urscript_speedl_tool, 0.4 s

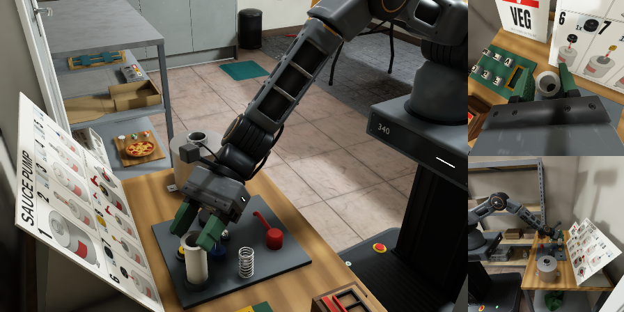R -74 453 482, -49 52 -70, -82 0 57, 43. Camera 577, -1 54 84, 100 2 0

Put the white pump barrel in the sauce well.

speedl(in_tool([0.095, 0.016, -0.077, -0.09, 0.00, 0.06]), a=5)
rq_move(163)
